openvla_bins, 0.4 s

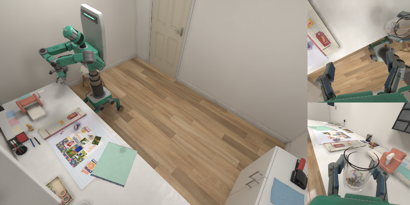R -1049 -232 1721, 8 84 -53, -99 2 -11, 64. L -921 -222 1578, -7 68 73, -53 -65 55, 116. Base. Camera 2104, 7 -68 -73

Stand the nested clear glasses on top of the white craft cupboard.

128 128 128 128 128 128 111 127 126 123 129 123 123 255 128 128 128
